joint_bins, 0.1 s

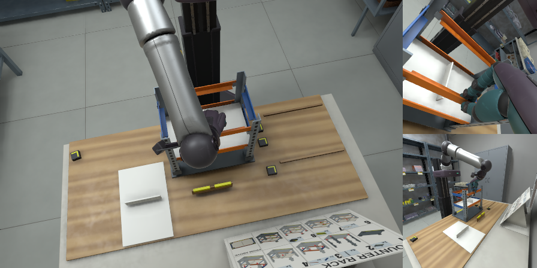R joints 31 84 50 50 145 -103 14, 545 -79 257, -7 20 -98, -98 17 11, 0, tips 14 39 125, 24 51 126, 6 55 125, -10 43 56, -22 42 51. Torso joints 972. Base. Camera 930 -140 992, -47 4 -88, 19 98 -5

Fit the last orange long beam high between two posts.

128 129 128 127 128 129 128 0 128 128 128 128 128 128 128 128 128 128 128 128 128 128 128 128 128 128 128
